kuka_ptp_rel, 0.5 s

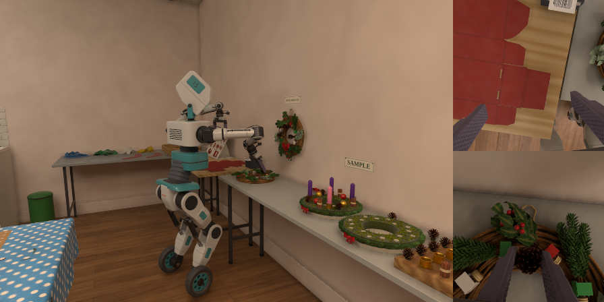R joints 93 39 -111 101 -123 70 -86, 575 -230 63, 47 -18 -86, -36 -93 0, 38. L joints 118 36 -95 84 -68 103 -130, 484 194 316, 0 0 -100, 0 -100 0, 128. Torso joints 292. Base. Camera -1055 -1729 535, 64 76 -14, 77 -64 -2

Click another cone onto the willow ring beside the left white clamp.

R: PTP_REL {A1 0.50, A2 0.39, A3 0.28, A4 0.94, A5 0.32, A6 0.59, A7 0.24}
R: GRIP(52.8)
L: PTP_REL {A1 -0.07, A2 0.01, A3 -0.03, A4 0.03, A5 -0.04, A6 -0.07, A7 0.00}
